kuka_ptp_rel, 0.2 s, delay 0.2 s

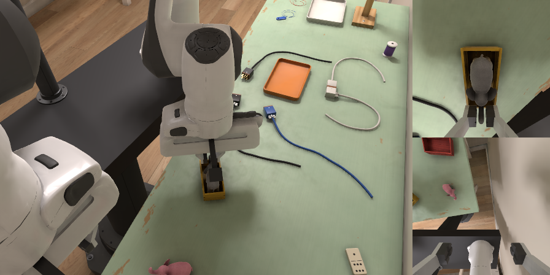R joints -1 -30 1 154 0 55 -1, 426 -363 250, 0 0 -100, 0 -100 0, 80. L joints 21 20 24 138 -19 26 10, 395 -6 46, 0 0 -100, -78 -63 0, 12. Camera 634 -372 610, -37 55 -75, 84 54 -2

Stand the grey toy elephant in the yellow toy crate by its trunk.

L: PTP_REL {A1 -0.25, A2 -0.47, A3 0.34, A4 0.09, A5 0.42, A6 0.33, A7 -0.30}
L: GRIP(30.4)
